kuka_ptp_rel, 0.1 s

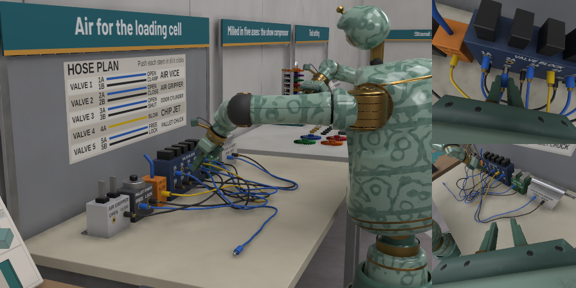R joints 135 101 -110 103 -79 88 -78, 434 -439 267, 44 63 -64, 82 -57 0, 28. L joints 99 16 -103 80 -145 78 55, 656 60 105, 57 2 -82, 2 -100 -1, 14. Torso joints 275. Base. Camera -104 1609 532, 39 -90 -20, -92 -40 0

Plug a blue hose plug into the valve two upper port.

R: PTP_REL {A1 0.01, A2 0.05, A3 0.04, A4 0.05, A5 -0.03, A6 0.03, A7 0.01}
L: PTP_REL {A1 -0.08, A2 0.06, A3 -0.02, A4 0.06, A5 -0.12, A6 -0.23, A7 0.02}
L: GRIP(7.3)
